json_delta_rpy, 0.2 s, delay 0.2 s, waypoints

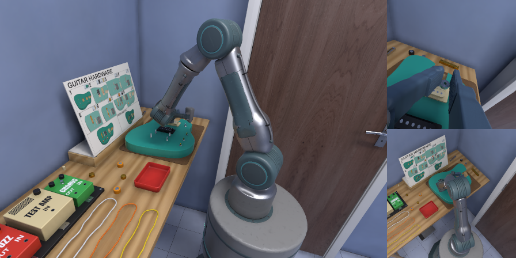R 471 -331 127, 13 -93 -34, -99 -15 4, 16. Base. Camera 85 601 575, 26 -84 -47, -94 -34 9

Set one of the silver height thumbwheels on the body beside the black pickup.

{"arm": {"position": {"x": 38.7, "y": 99.0, "z": -20.0}, "rotation": {"roll": -2.1, "pitch": 1.1, "yaw": -2.3}, "grip": 0.11}, "base": {"forward": 0.0, "left": 0.1, "turn_left": 0.0}}
